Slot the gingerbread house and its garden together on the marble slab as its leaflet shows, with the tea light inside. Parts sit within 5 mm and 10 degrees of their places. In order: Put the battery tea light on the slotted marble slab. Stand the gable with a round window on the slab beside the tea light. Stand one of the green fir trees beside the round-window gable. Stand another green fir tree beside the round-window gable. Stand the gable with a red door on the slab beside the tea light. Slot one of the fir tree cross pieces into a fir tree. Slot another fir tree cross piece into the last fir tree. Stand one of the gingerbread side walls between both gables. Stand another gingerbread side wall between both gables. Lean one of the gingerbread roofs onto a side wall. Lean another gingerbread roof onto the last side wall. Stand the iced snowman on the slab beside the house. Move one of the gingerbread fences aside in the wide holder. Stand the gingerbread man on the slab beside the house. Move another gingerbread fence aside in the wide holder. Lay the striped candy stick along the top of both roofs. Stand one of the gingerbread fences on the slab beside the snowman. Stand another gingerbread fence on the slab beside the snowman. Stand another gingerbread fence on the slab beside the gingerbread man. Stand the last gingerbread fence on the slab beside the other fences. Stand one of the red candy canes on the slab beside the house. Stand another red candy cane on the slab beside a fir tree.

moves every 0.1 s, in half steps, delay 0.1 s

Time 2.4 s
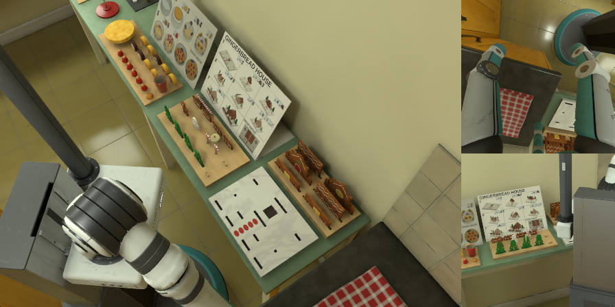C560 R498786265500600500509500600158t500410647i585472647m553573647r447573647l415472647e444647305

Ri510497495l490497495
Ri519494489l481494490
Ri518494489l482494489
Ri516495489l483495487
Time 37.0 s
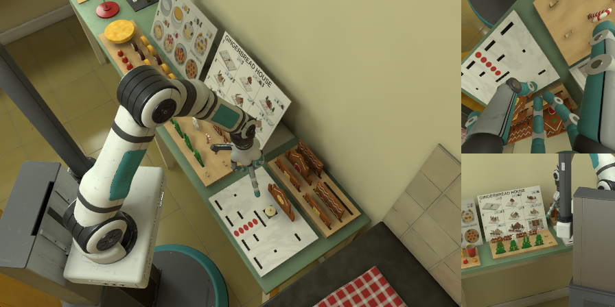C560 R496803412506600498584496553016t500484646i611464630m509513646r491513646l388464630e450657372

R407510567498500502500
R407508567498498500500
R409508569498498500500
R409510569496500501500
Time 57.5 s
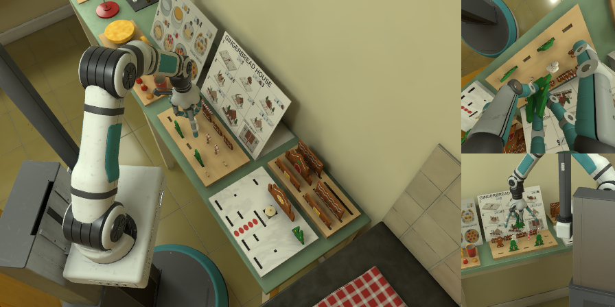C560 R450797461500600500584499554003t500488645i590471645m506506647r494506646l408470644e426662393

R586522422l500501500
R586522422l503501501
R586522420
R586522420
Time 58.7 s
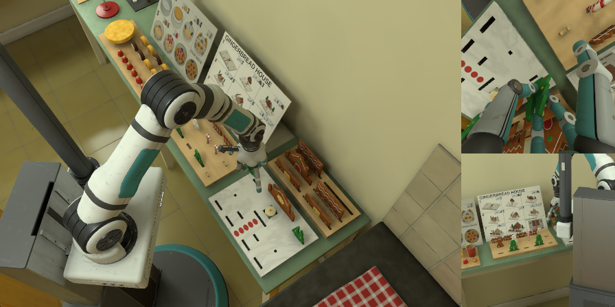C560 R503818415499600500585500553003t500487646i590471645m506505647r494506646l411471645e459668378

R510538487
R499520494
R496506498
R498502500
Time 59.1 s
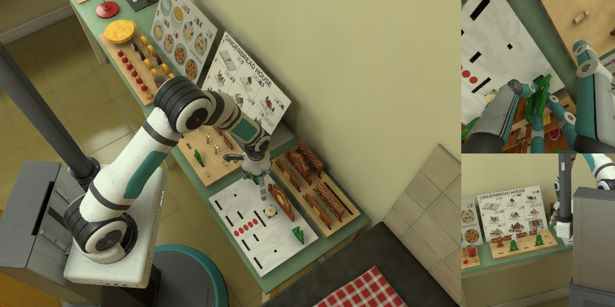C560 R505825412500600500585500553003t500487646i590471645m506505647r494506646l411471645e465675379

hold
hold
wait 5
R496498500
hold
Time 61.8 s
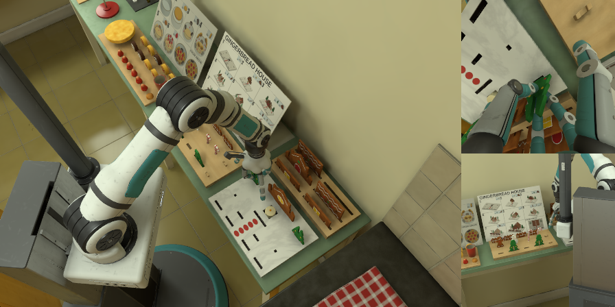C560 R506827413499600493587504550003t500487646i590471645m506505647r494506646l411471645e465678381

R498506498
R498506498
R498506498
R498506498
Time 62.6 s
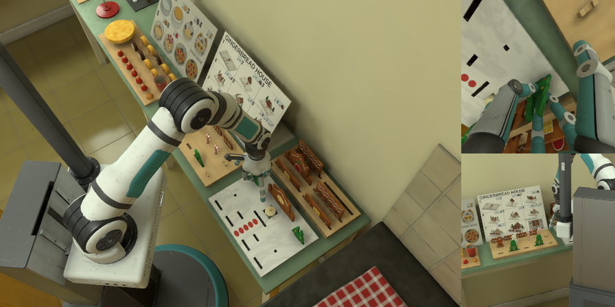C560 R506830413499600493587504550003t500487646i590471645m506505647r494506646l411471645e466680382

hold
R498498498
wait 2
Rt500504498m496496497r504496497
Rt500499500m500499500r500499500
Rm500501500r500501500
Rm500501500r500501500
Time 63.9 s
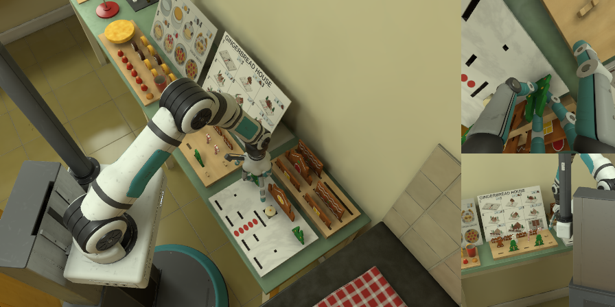C560 R506830413499600493587504550009t500484645i590471645m508508647r492508645l411471645e466680382

Rt500500501i513496492m502504500r499503501l487496493
Rt500501501i513496492m501504500r499503501l487496492
Ri513496491l487496491
Ri511497492l489496492
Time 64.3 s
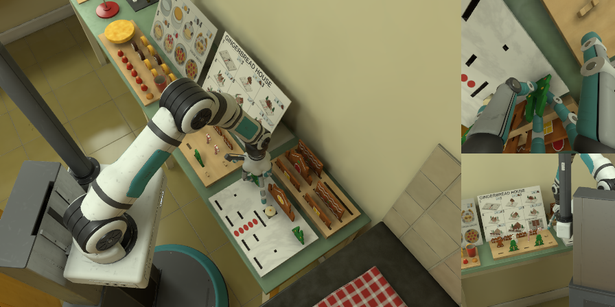C560 R506830413499600493587504550014t500484646i602467638m509511647r491511647l399467638e466680382

R498494498t500499500i508497493m501502500r499502500l490497493
R498486498t500499500
R498472498i502499498
R498456498i504499496l498499498
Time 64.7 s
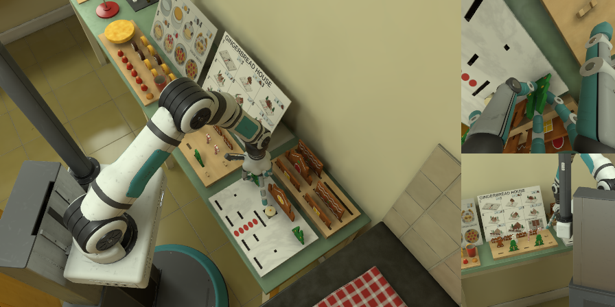C560 R506828413499600493587504550017t500483646i609464632m510513647r490513647l389464631e466679382

R496440498i504499496
R496428498
R504428500i503499497l499500499
R516442504
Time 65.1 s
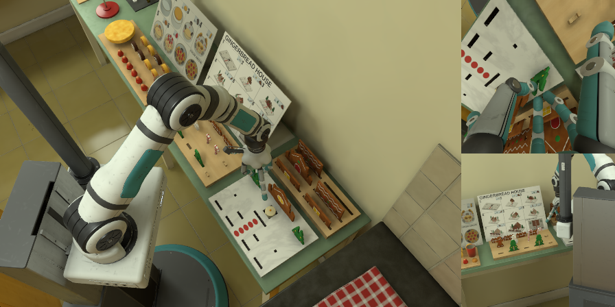C560 R506815413499600494587504550017t500483646i610464631m510513647r490513647l387463629e462671378

R535458506
R559472511502498500500
R581478516504498500500
R594478520506496499500
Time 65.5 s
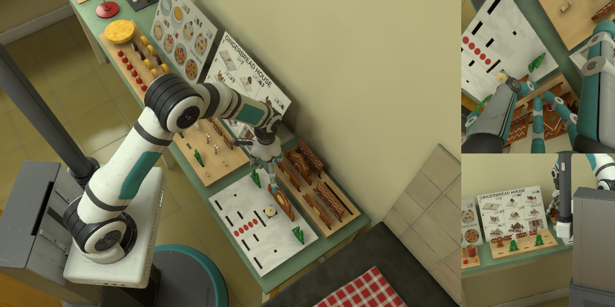C560 R516807415499600495586504551017t500483646i611464630m510513647r490513647l387463629e462669375

R600476520506496499500
R598476520506496499500
R584482518
R565492514504498499500
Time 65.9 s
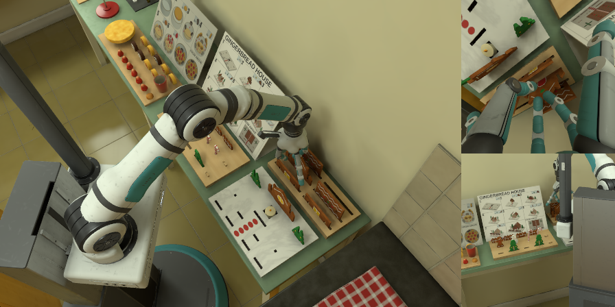C560 R537803420499600499585501553017t500483646i612464630m510513647r490513647l387463629e469677375

R541500509
R518504502
R506506499
R500504498
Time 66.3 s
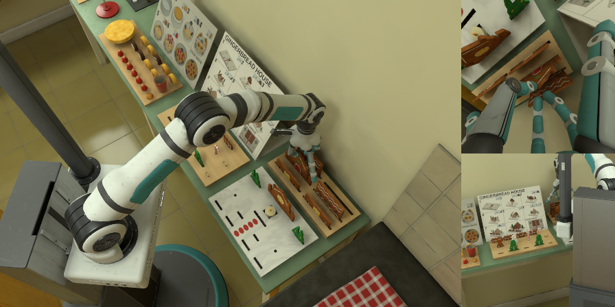C560 R545804422499600500584501554017t500483646i612464630m510513647r490513647l387463629e474684375

hold
hold
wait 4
R498504498
R498512498
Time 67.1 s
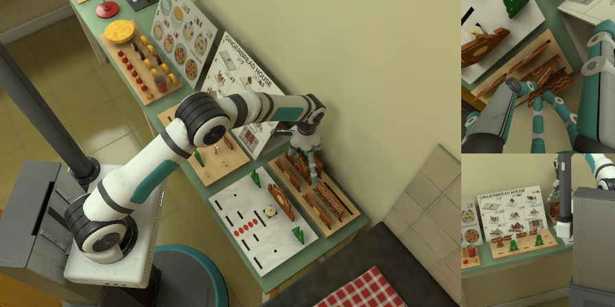C560 R545804422500600500585500553017t500483646i612464630m510513647r490513647l387463629e474684375

R496524498
R496534498
R496536500
R496528500500500498500t500501500i501500499m499499500r501499500
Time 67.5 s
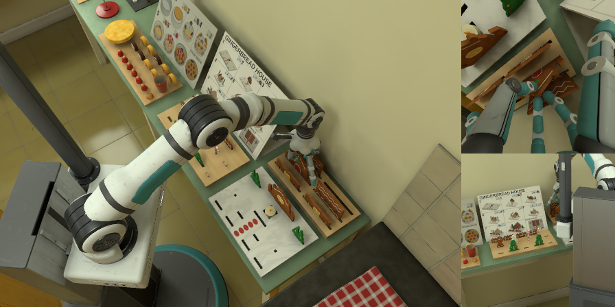C560 R545810422499600500585500553017t500483646i612464630m510513647r490513647l387463629e475688376

R496520498t500502499m499498499r501498499l501500501
R496510498t500506497i499500501m497496497r503496497l504501503
R498504498t500502500i502499498m498498500r502498500l501500500
Rt500502501m498498501r502498501l499500499
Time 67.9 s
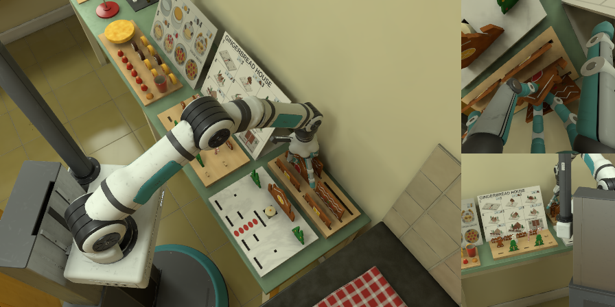C560 R545815422500600500585500553011t500487645i610464632m508511645r492511645l390464631e476690377

Rt500501502
Rt500503501m497497501r502497501
Rt500505500m497496500r503496500
Rt500501500m496495500r504495500
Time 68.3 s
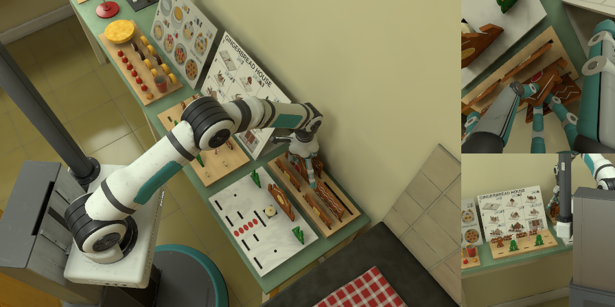C560 R545815422500600500585500553008t500489647i612464630m507510648r493510648l387463629e476691377

Rt500503498m497497498r503497498
Rt500508495i499500501m495494495r505494495l504501503
Rt500514492i496501504m493491492r507491492l506502505
R498496498t500514492i493502506m492490492r508490492l506502505
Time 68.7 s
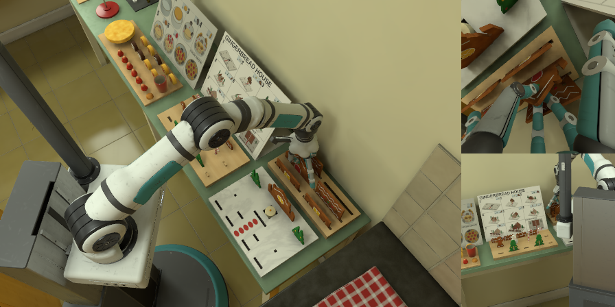C560 R545815422500600500585500553005t500489647i611464631m506508647r494508647l389464631e476691377

R496488498i493503506l506502505
R496476498i494502505l506502505
R498456498i494502504l506502504
R497436496l506502504
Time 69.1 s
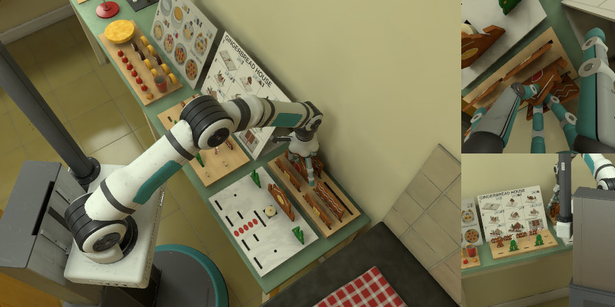C560 R545812422500600500585500553004t500490647i604466637m506508647r494508647l396466637e476689377

R488420486t500513492i496501502l506502504
R475414471i495502503l507502504
R458412448i493502504l507502504
R442414428l507502504
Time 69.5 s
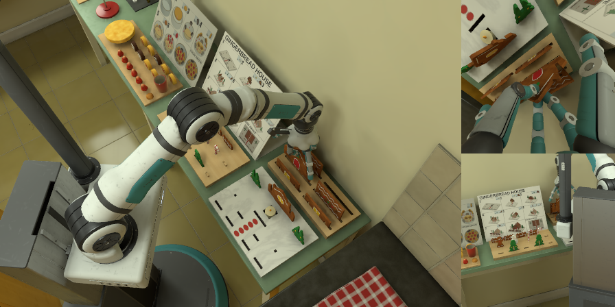C560 R542796418501600500585499553004t500490647i597468641m506508647r494508647l404469642e471677373

R430418417i495502503l506502503
R422424410
R421444406
R421468406
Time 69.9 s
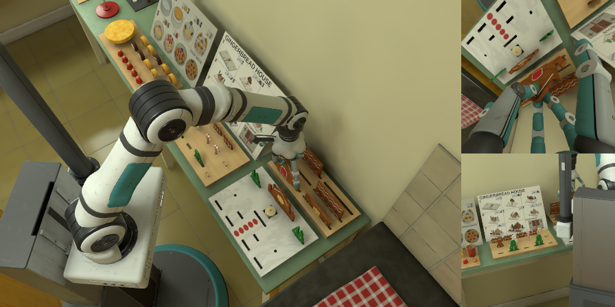C560 R525778398501600501585499553004t500490647i591471645m506508647r494508647l411471645e454653358

R425506408
R430540413
R442572430
R458588450
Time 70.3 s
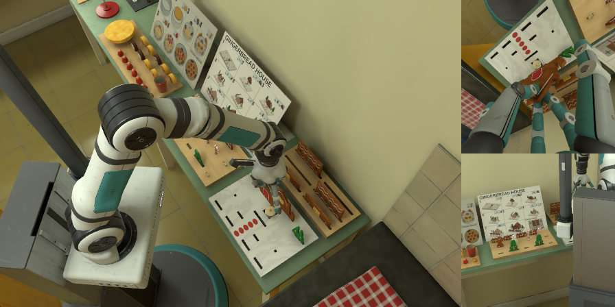C560 R512783382501600500585499553004t500490647i591471645m506508647r494508647l411471645e448647351

R475592473
R490586487
R495572493
R496556498500500500500
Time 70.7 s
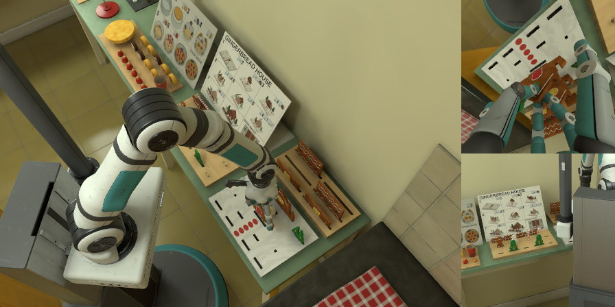C560 R508803377500600500585500553004t500490647i591471645m506508647r494508647l411471645e456653353

R498534498
R498518498
R498508498
hold
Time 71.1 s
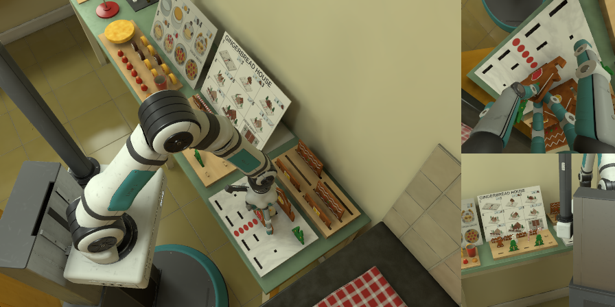C560 R508810376500600500584500553004t500490647i591471645m506508647r494508647l411471645e462658356

hold
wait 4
R498500498t500514491
R500500498
R498502498
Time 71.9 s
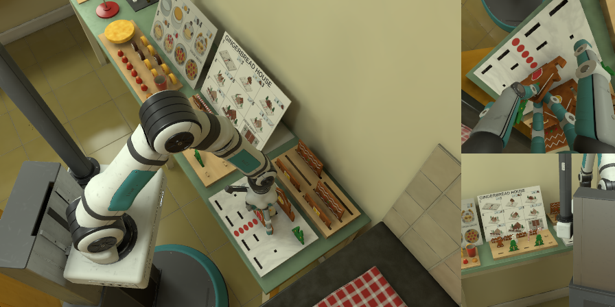C560 R508810376500600500584500553004t500490646i591471645m506508647r494508647l411471645e463659356

R496502498
R496506498
R496506498
R496506500500500498500
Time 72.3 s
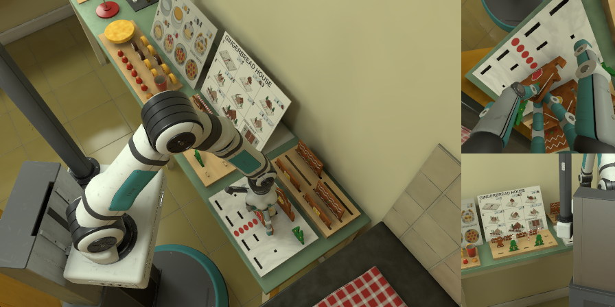C560 R508812376500600500584500553004t500490646i591471645m506508647r494508647l411471645e463659356

R496504500
hold
R498500498500500498500
hold
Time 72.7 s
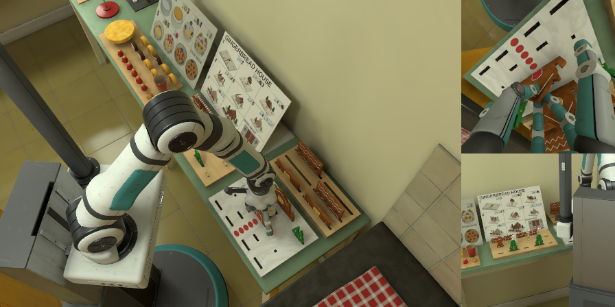C560 R508813377501600500584499553004t500490646i591471645m506508647r494508647l411471645e464660357

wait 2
Rt500507496m496495497r503495497
Rt500499500m500499500r500499500
Rm500501500r500501500
Rm500501500r500501500
Rt500500499m500501499r500501499
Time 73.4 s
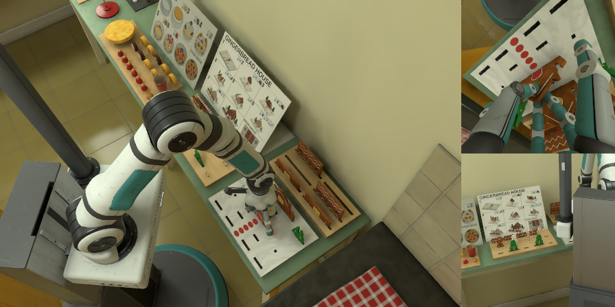C560 R508813377501600500584499553007t500488647i591471645m507509648r493509648l411471645e464660357

Rt500499499m501501499r500501499
Rt500496499m502503499r498503499
Rt500496500
Rt500498500i506498496l493498497
Ri512496492l485495491
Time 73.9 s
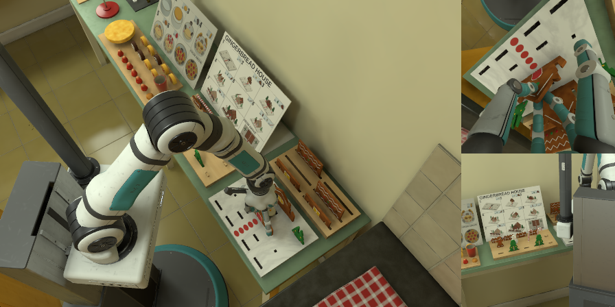C560 R508813377501600500584499553013t500485646i591471645m509512646r492511646l411471645e464660357

Ri516495489l484495491
Ri514495490l486495490
Ri510496492l490497492
Rt500500501i506498495l493498494
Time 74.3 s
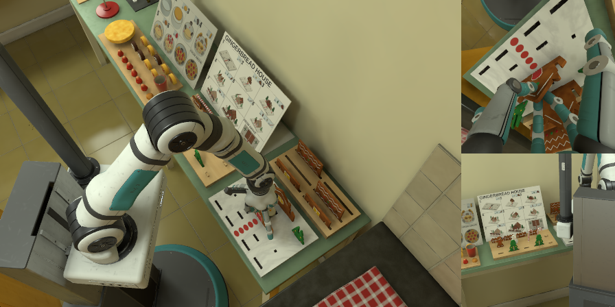C560 R508813377501600500584499553015t500485646i606466635m509513646r491512646l395466636e464660357

hold
R498494498t500499500m501501500r499501500
R498486498t500499500i501500499
R496472498
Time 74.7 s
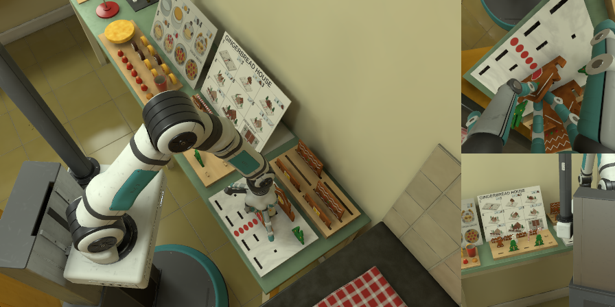C560 R508813377501600500584499553015t500484647i612464630m509513646r491513646l388464630e464660357

R496456498
R491448505t500499500m500501500r500501500
R482448514500502500500
R468462532500506500500
